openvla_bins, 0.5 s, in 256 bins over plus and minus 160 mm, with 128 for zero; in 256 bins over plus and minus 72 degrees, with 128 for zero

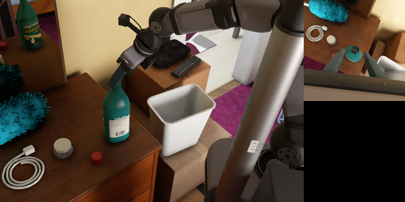R -96 -71 1011, -45 43 78, 57 -53 63, 65. Camera 920, 6 -73 -68

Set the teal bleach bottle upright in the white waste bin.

93 178 80 123 111 85 129
